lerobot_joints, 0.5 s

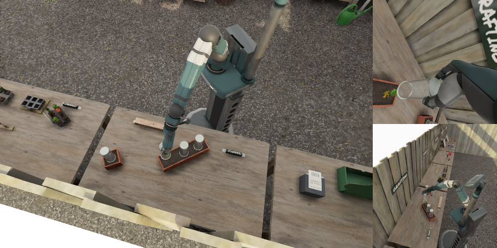R joints -32 31 100 8 -31, 592 332 322, 29 -18 -94, 55 84 1, 31, tips 15 14 124, 15 76 125, 6 45 64. Torso joints 818. Base. Camera 703 731 1376, -24 -39 -89, -88 48 2
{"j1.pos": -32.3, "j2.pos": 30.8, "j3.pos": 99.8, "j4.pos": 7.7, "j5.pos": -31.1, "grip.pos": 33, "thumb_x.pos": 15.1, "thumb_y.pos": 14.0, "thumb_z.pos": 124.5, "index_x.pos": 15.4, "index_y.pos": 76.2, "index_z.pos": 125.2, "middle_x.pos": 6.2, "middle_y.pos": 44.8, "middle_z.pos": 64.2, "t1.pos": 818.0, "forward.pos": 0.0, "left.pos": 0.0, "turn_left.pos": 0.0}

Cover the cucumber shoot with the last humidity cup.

{"j1.pos": -32.7, "j2.pos": 28.7, "j3.pos": 104.1, "j4.pos": 6.0, "j5.pos": -30.9, "grip.pos": 17, "thumb_x.pos": 15.7, "thumb_y.pos": 21.1, "thumb_z.pos": 123.7, "index_x.pos": 16.0, "index_y.pos": 69.7, "index_z.pos": 124.5, "middle_x.pos": 6.2, "middle_y.pos": 44.8, "middle_z.pos": 64.1, "t1.pos": 818.0, "forward.pos": -0.1, "left.pos": 0.0, "turn_left.pos": 0.0}
